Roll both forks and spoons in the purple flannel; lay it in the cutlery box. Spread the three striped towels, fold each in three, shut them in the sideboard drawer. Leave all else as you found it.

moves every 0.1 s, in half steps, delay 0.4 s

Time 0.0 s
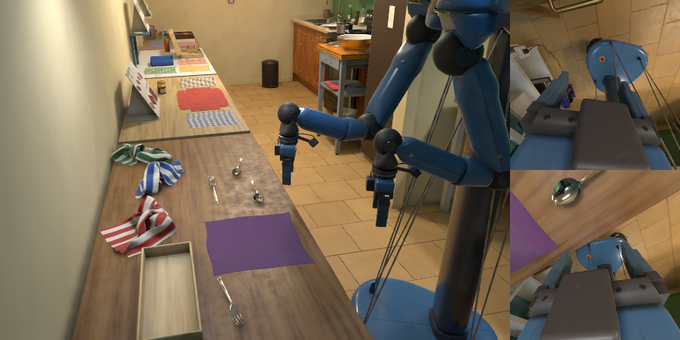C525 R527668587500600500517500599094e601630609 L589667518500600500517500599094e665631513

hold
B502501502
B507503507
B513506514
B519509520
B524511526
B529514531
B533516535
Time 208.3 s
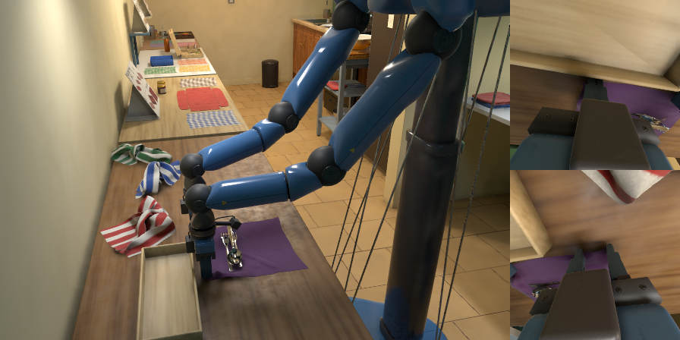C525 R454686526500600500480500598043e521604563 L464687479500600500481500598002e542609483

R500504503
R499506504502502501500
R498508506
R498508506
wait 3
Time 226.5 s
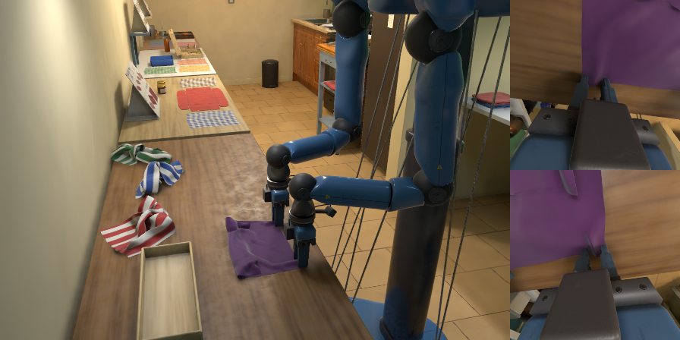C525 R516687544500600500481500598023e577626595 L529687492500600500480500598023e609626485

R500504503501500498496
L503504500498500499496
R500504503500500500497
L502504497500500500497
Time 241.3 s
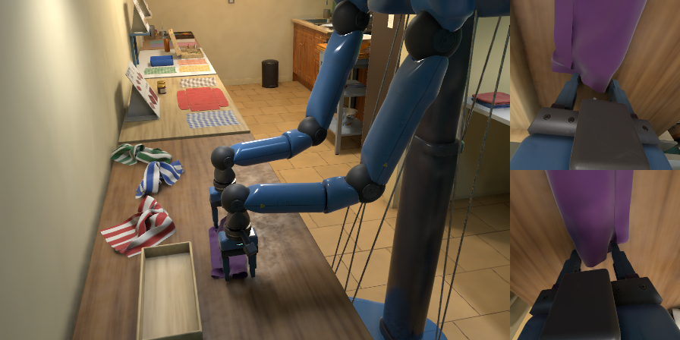C525 R475686540500600500402500481058e545621577 L487686477500600500598500520058e566622484

R500500500500500500497 L502500501500500500497
hold
R500500500500500500497 L500500500500500500497
hold
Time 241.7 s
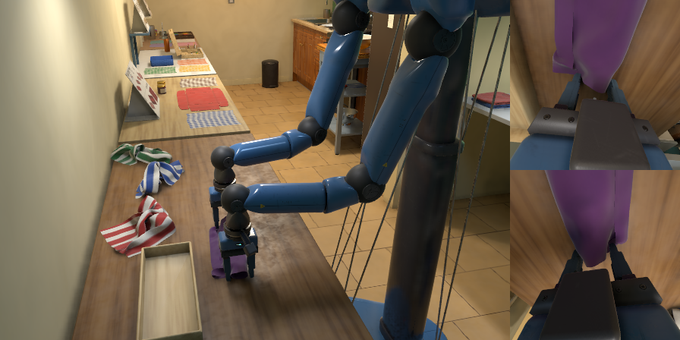C525 R475686540500600500402500481052e545621577 L486686477500600500598500520052e566622484

R502500501500500500497 L500500500500500500497
hold
R500498500500500500497 L500498500500500500497
hold
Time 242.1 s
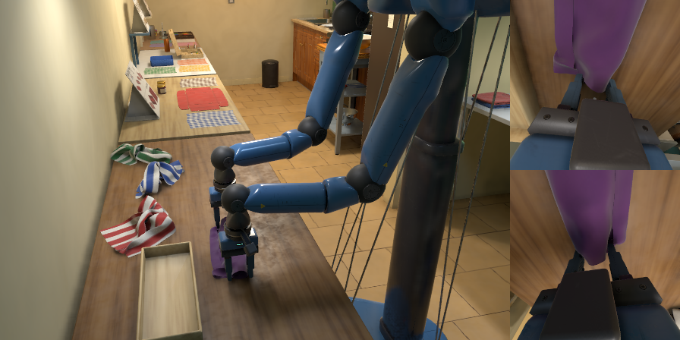C525 R475686540500600500402500481046e545621577 L487686477500600500598500520046e566622484

R500500500500500500497 L500500500500500500497
hold
R500500500500500500497 L500500500500500500497
hold
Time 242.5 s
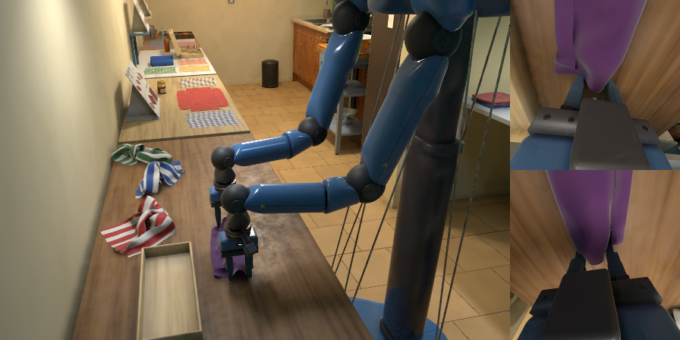C525 R475686540500600500402500481040e545621577 L487686477500600500598500520040e566622484

R501498498500500500497 L500498500500500500497
hold
R500500500500500500497 L502500501500500500497
hold
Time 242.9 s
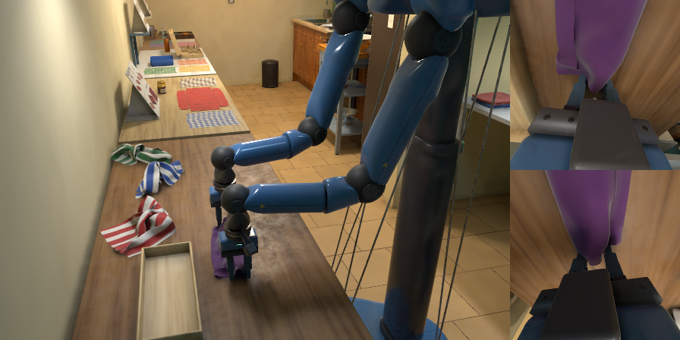C525 R475686540500600500402500481034e545621577 L486686477500600500598500520034e566622484

R500500500500500500497 L500500500500500500497
hold
R502500501500500500497 L500500500500500500497
hold
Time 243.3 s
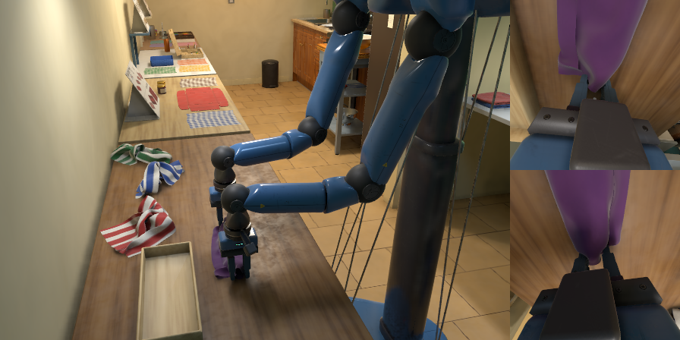C525 R475686540500600500402500481028e545621577 L486686477500600500598500520028e566622484

R500500500500500500497 L502500501500500500497
hold
R500500500500500500497 L500500500500500500497
hold
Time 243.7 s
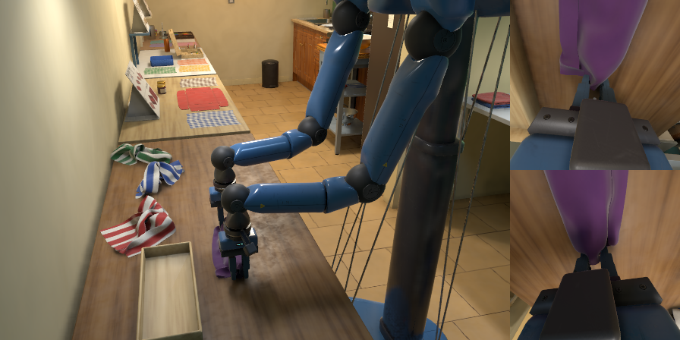C525 R475686540500600500402500481022e546621577 L486686477500600500598500520023e566622484

R500498500500500500497 L501500498500500500497
hold
R500500500500500500497 L500500500500500500497
hold
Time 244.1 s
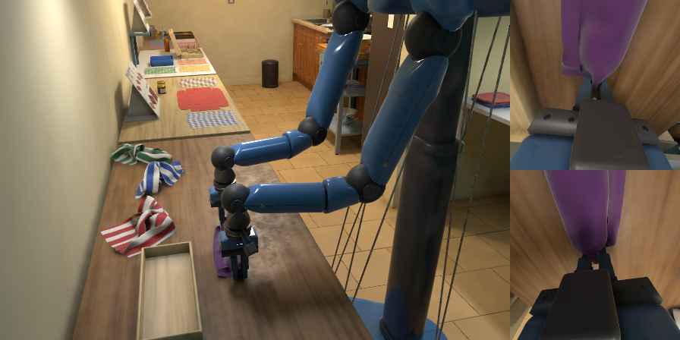C525 R475686540499600500402499481016e545621577 L487686477500600500598500520017e566622484

R500500500500500500497 L500500500500500500497
hold
R502500501500500500497
hold
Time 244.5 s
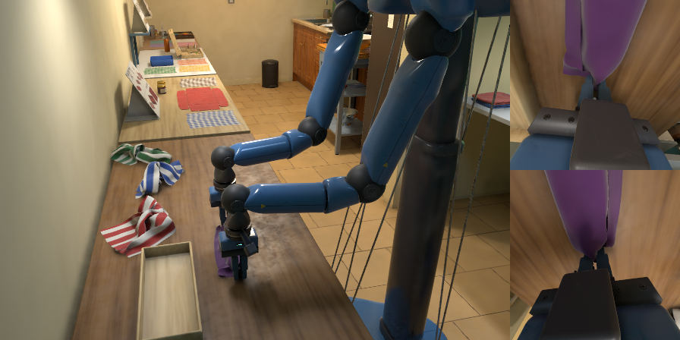C525 R475686540500600500402499481011e545621577 L487686477500600500598500520012e566622484

hold
hold
hold
hold
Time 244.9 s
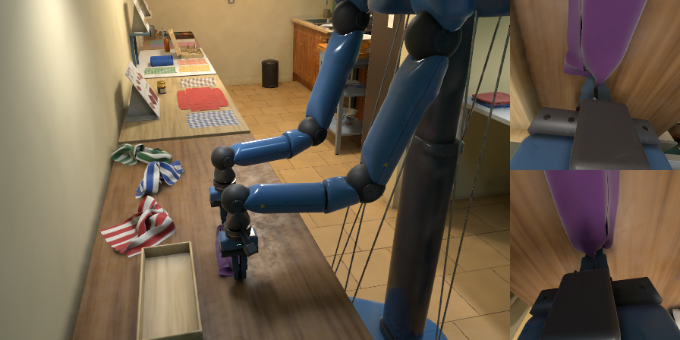C525 R475686540499600500402499481006e546621577 L487686477500600500598500520010e566622484

hold
hold
hold
hold
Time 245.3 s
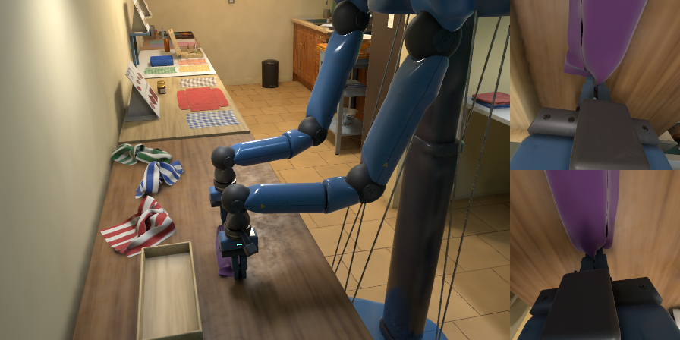C525 R475686540499600500402499481006e546621577 L487686477500600500598500520010e566622484

hold
hold
hold
hold
hold
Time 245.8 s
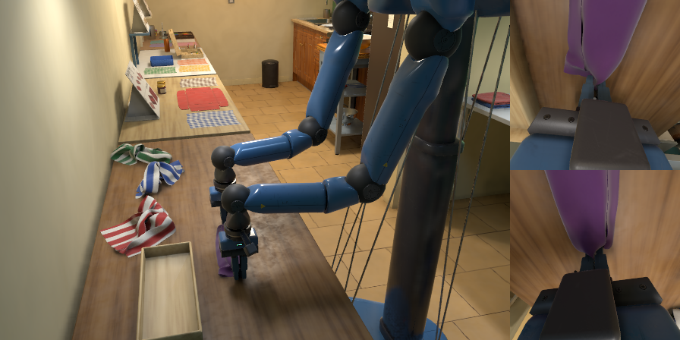C525 R475686540499600500402499481006e546621577 L487686477500600500598500520010e566622484

hold
hold
hold
hold
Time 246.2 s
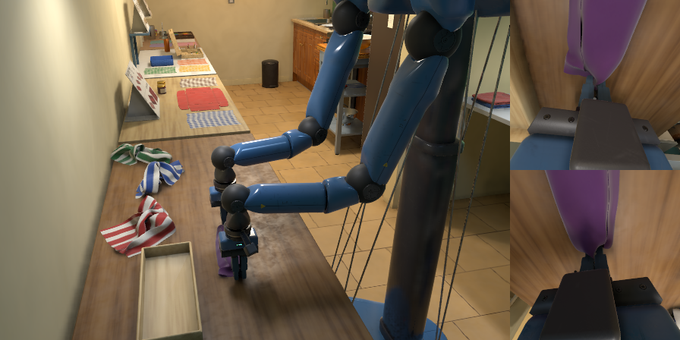C525 R475686540499600500402499481006e546621577 L487686477500600500598500520010e566622484

R500498500 L500498500500500500497
L500496500
R501494498 L500494500
R501490498 L502492501
R500488500 L502488501
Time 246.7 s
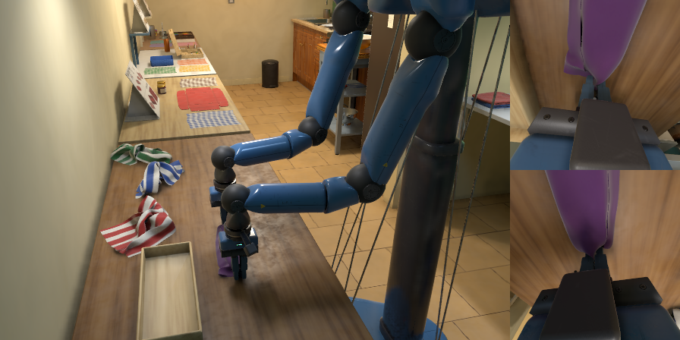C525 R475686540499600500402499481006e546621577 L487686477500600500598500520010e566622484

R500486500 L500484500500500500497
R500482500 L499482502
R500482500 L500482500
R500480500 L498480499
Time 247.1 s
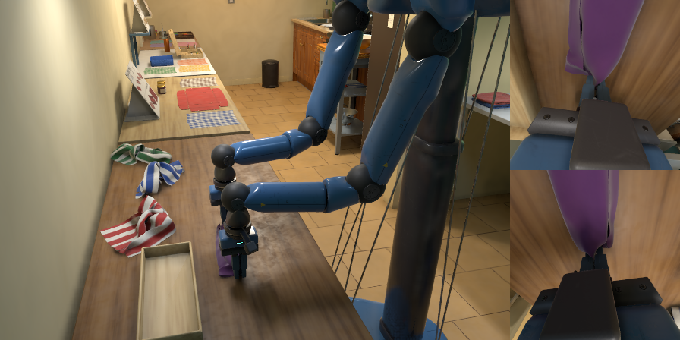C525 R475685540499600500402499481006e546621577 L487685477500600500598500520009e566622484

R498478499 L498478499
R496476499 L498476499
R497476500 L498476499
R497478500 L499478502
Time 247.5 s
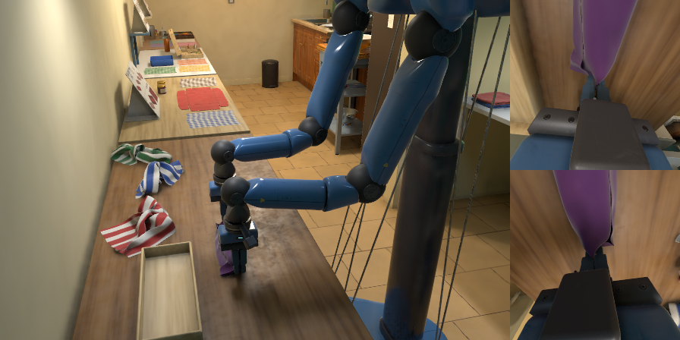C525 R475681540499600500402499481006e546621577 L487681477500600500598500520008e566622484

R498480499 L499480502
R497484498 L498484499
R498490499 L498490499
R500494500 L500494500
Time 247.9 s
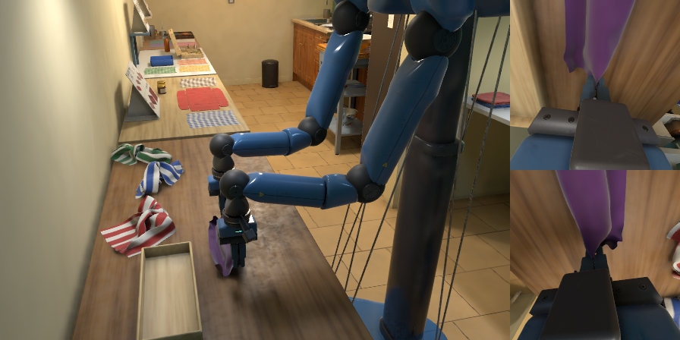C525 R474676540499600500402499481006e545621577 L486676477500600500598500520008e566622484

hold
hold
hold
hold
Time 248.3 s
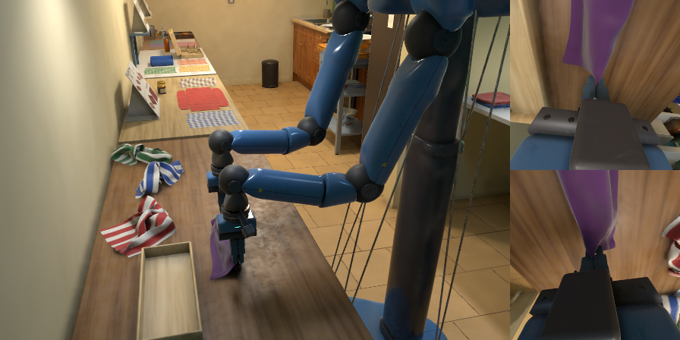C525 R474673539500600500402499481006e544621577 L486673477500600500598500520006e565622484

hold
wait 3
R499496502 L500496500
R497492500 L497492500
R494486498 L494486498499500502500
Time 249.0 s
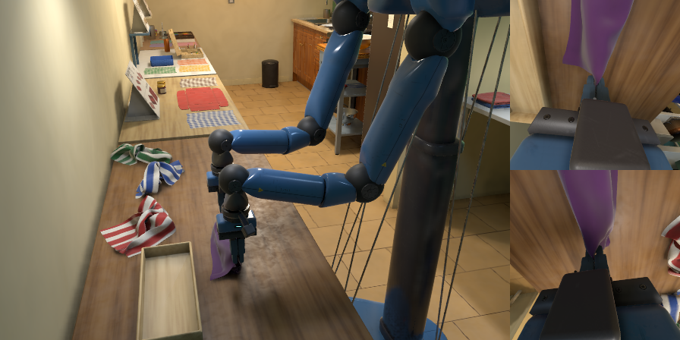C525 R474673539499600500402499481006e544621577 L486673477500600500598500520006e565622484

R491480498500500503500 L491480498498500503500
R491478498499500504500 L490478497499500504500
R491478498 L490478497
R491476498500500503500 L491476498500500503500
R490476497 L491476498
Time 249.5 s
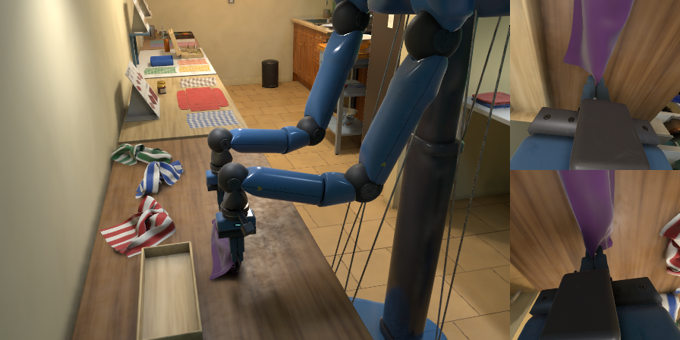C525 R472671539499600500402499481006e543620576 L485671477499600500598501520006e564621484

R490478497499500502500 L491480498499500502500
R491480498498500503500 L491480498498500503500
R493484500 L493484500
R497490500 L496490499
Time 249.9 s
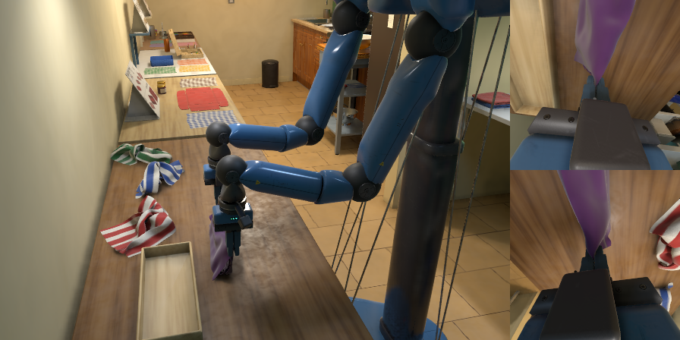C525 R470666539496600500402496481006e542620576 L483666476497600500598503520006e563621483

hold
R500498500 L500498500
hold
hold
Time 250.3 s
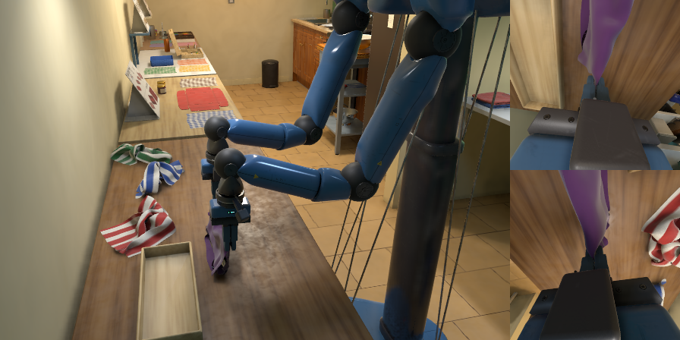C525 R469662538495600499402495481006e541619575 L481662476495600499598505520006e562620483

hold
hold
hold
hold
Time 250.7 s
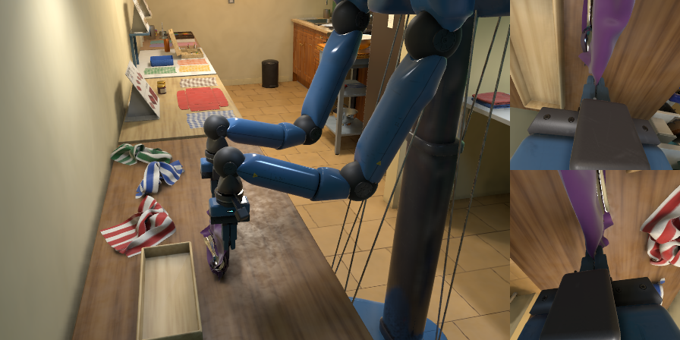C525 R468662538495600499402495481006e541619575 L481662476495600499598505520006e561620483

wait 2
R504500501 L504500501
R509500502 L510500500
R516502505501500498500 L516502502501500498500
R521506508501500496500 L522506501501500496500
R526508509502500494500 L528508503502500494500
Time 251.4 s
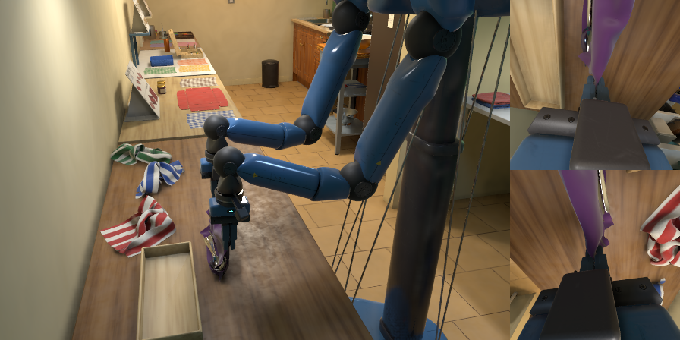C525 R468662538495600499402495481006e541619575 L481662476495600499598505520006e561620483

R527510508502500494500 L529510504502500494500
R528512506 L529512504501500496500
R529514504500500497500 L528514506
R528516506 L528516506
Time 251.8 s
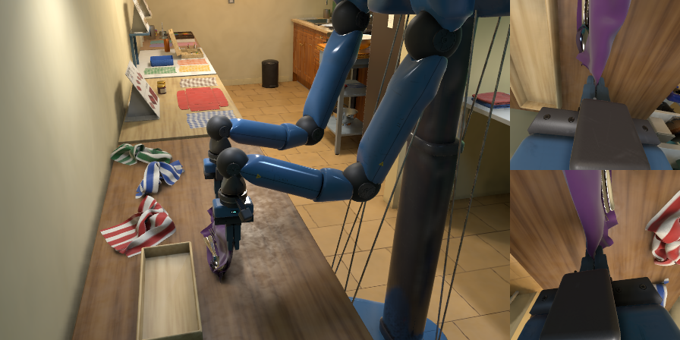C525 R472663540497600499402497481006e544620576 L485663476497600499598503520006e565621484

R525516506 L526516505
R526518505 L525518506
R525518504 L524520505
R524520505 L522520504
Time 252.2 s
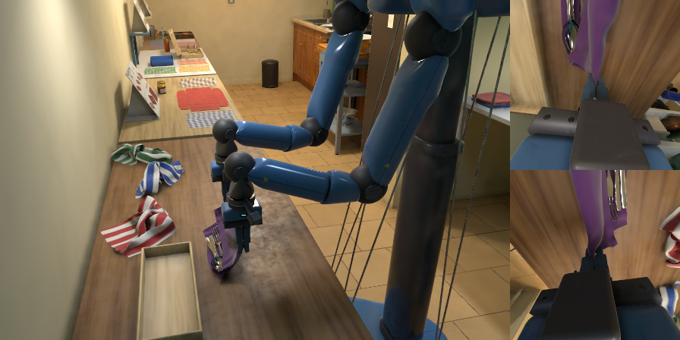C525 R478666541500600500402500481006e547622578 L490665477500600500598500520006e568623484

R521522506 L522522504
R521524506 L522522504
R520524503 L521524506
R520524503 L519524504
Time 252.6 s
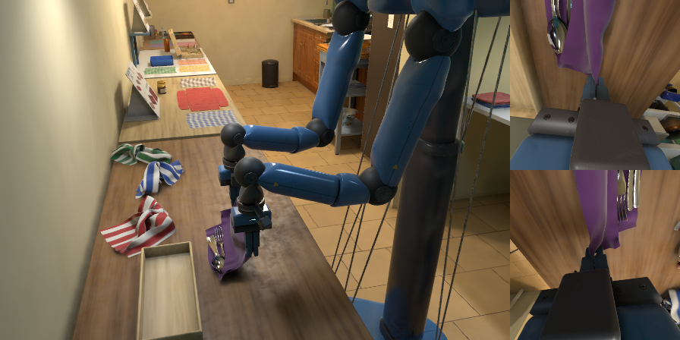C525 R484670542500600500402500481006e554624581 L496670478500600500598500520006e576625485

R518524503 L518526503
R515526504 L515526504
R512526504 L513526502
R510524503 L512524501
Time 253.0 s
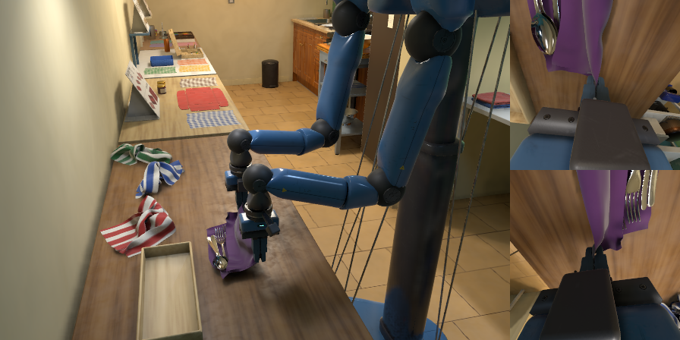C525 R488675543500600500402500481006e557625583 L500675479500600500598500520006e580625485

R509522502 L509522502
R506516502 L506516502
R504510501 L504508501
hold
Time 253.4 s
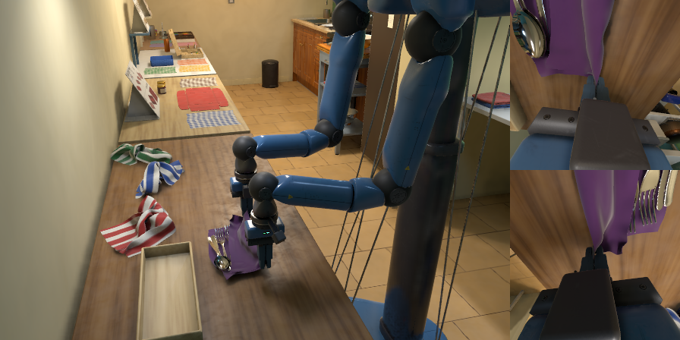C525 R491681544500600500402500481006e560625584 L504681480500600500598500520006e584626485

L500502500
hold
hold
hold
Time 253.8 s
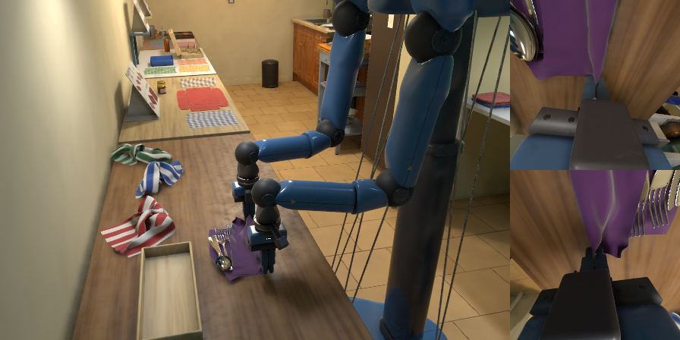C525 R493685544500600500402500481006e561626585 L505684480500600500598500520006e585626486

hold
R500500500500500500540 L500498500500500500540
R500500500500500500540 L500498500500500500540
R500498500500500500540 L502500501500500500540
R500498500500500500538 L502500501500500500540
L501500498500500500540
L501500498500500500540
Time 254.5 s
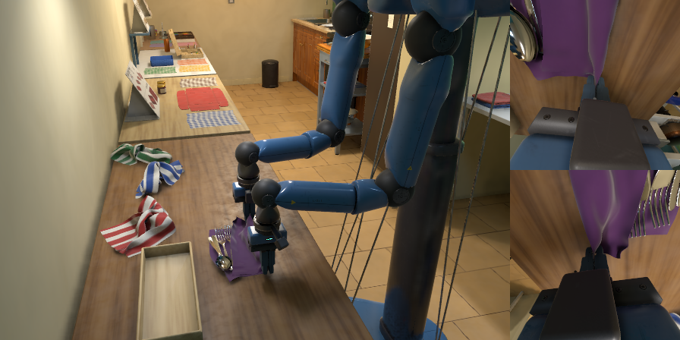C525 R493685544500600500402500481006e562626585 L505685480500600500598500520006e585626486

L500500500500500500539
hold
hold
hold
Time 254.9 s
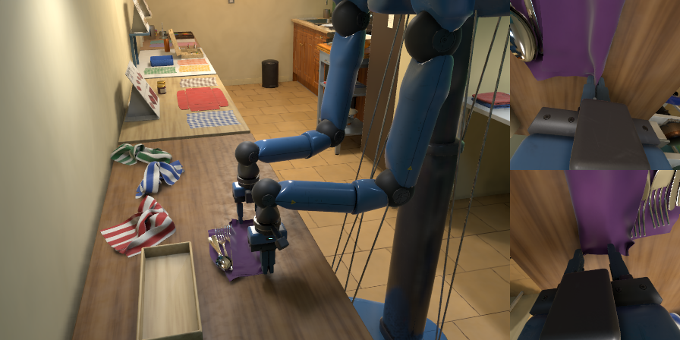C525 R493685544500600500402500481046e561626585 L505685480500600500598500520012e585626486

hold
hold
R499494504 L501492496
R497486510 L502486491
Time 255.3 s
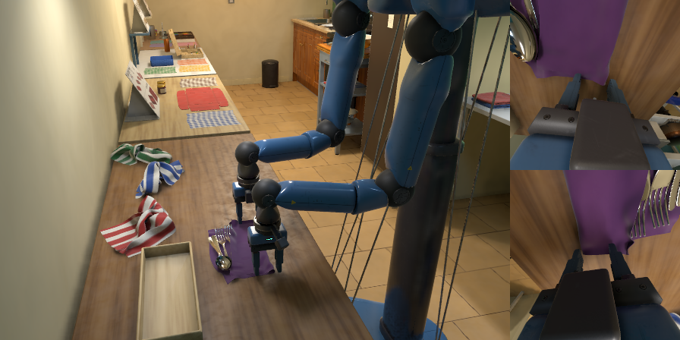C525 R493685544500600500402500481050e561626585 L505685480500600500598500520051e585626486

R496478515 L502478487
R494472518 L502470484
R492470514 L497470488
R491474508 L489474492
R486478505 L478478493
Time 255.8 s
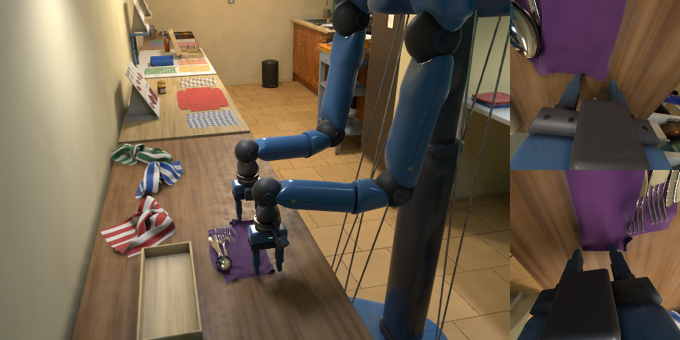C525 R492682546500600500402500481050e562626585 L505682478500600500598500520051e585626485

R480480500 L466480492
R477484498 L459484492
R477488498 L454486491
R481492498 L463492492
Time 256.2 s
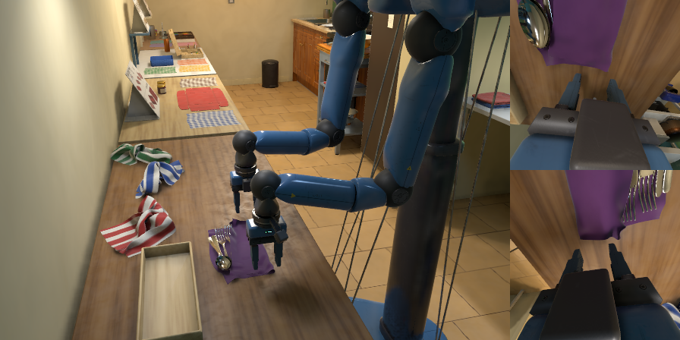C525 R491677548500600500402500481050e561626585 L504676476500600500598500520051e584626485

R488496499 L478496496
L490498500
R500498500 L497498500
hold
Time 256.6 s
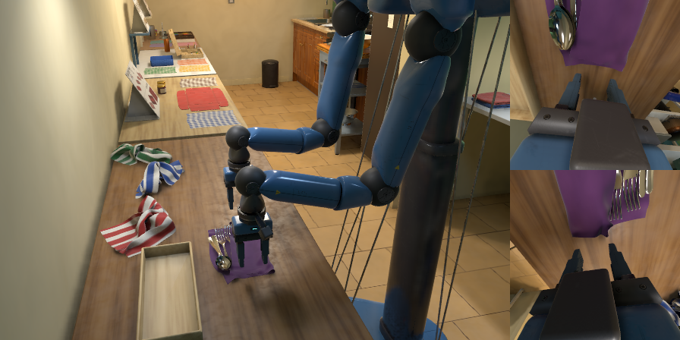C525 R485673548500600500402500481050e556625583 L494673474500600500598500520051e573624484

hold
R497502498500500500492 L499504504500500500481
R495506494 L498510509
R488510489 L498518516
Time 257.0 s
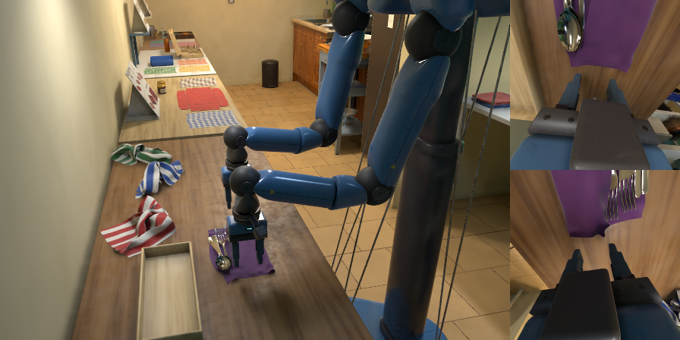C525 R484673548500600500402500481050e555624583 L492673474500600500598500520051e571623483

R485514486 L496524522
R484518485 L495526524
R488520486 L494526521
R494520488 L496524515
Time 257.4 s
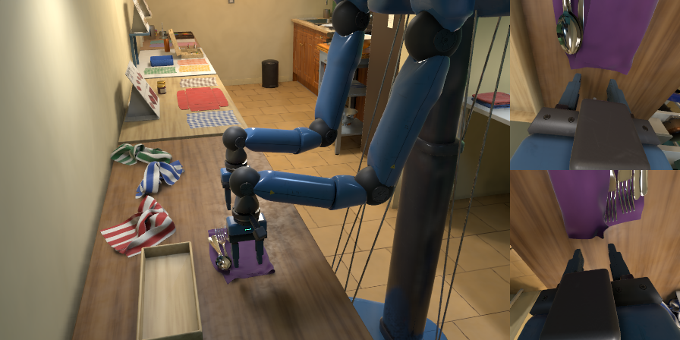C525 R483674546500600500402500481042e554624582 L492675476500600500598500520048e571623484

R499520492 L500522510
R500522493 L500522507
R501520496 L501520506
R501520498 L500516503
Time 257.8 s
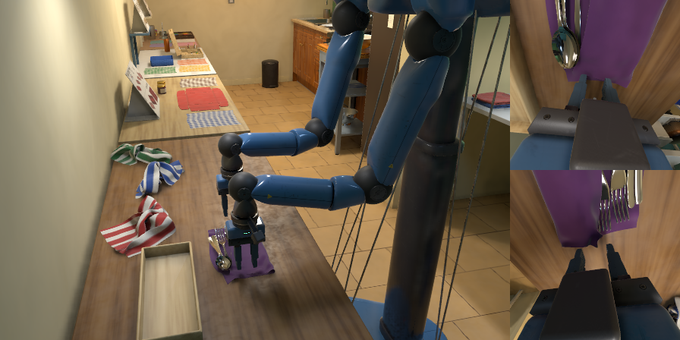C525 R480678544500600500402500481042e551623581 L491681480500600500598500520032e571623485

R501518498 L499512502
R501514498 L499508502
R501508498 L500504500
L500502500
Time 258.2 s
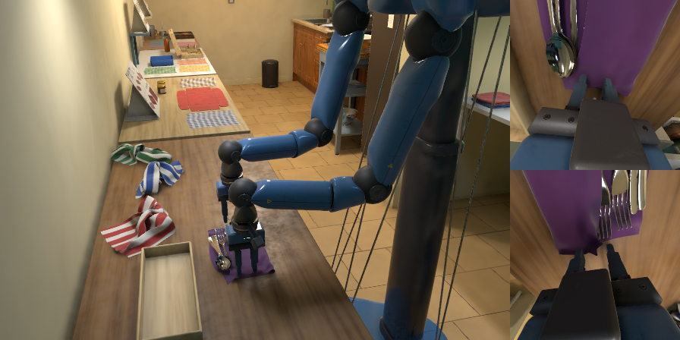C525 R480683542500600500402500481042e551623580 L491685482500600500598500520032e571623485

R500500500
hold
hold
hold
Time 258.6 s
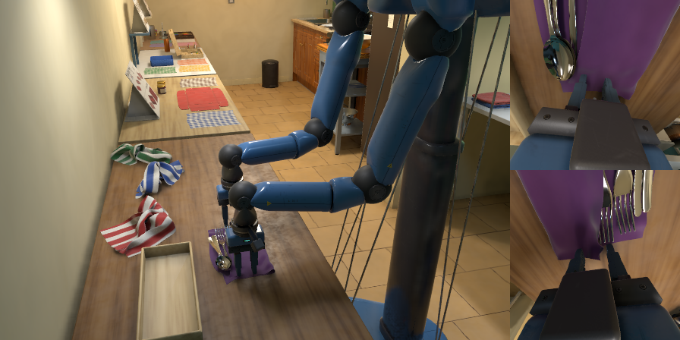C525 R480686542500600500402500481042e551623580 L491687482500600500598500520032e571623485

hold
hold
R500500500500500500496 L500502500500500500496
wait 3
R500498500500500500496 L500500500500500500496
hold
R500500500500500500496 L500502500500500500496
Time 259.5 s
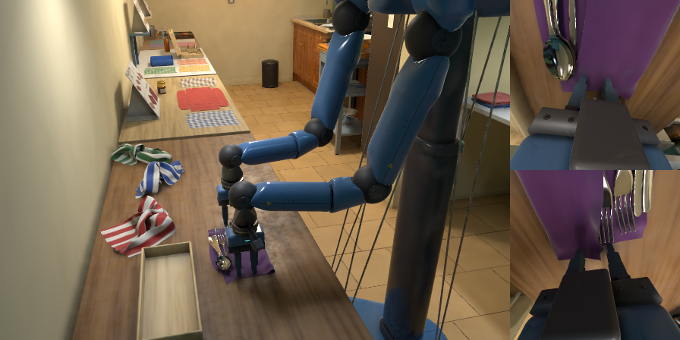C525 R480686542500600500402500481038e551623580 L491687482500600500598500520028e571623485

hold
R500500500500500500496 L500500500500500500496
hold
R500500500500500500496 L500502500500500500496
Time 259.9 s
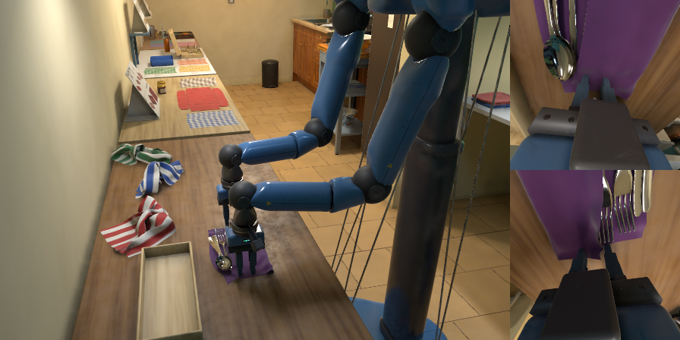C525 R480686542500600500402500481030e551623580 L491687482500600500598500520020e571623485

hold
R500500500500500500496 L501500498500500500497
hold
R500498500500500500496 L500502500500500500497
